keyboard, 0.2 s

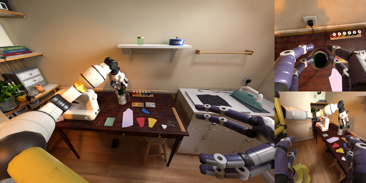R 258 321 225, -85 32 42, 43 -4 90, 202, tips 29 -117 235, 29 116 235, -29 116 235, -29 -116 235. L -186 489 927, 9 88 47, 98 0 -20, 51, tips 29 38 234, 29 -38 235, -29 -41 235, -29 41 235. Camera 1447, 0 52 86, 100 0 0

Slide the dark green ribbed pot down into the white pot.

L> f23 w1 middle 0 1 -1 ring 0 -1 -1
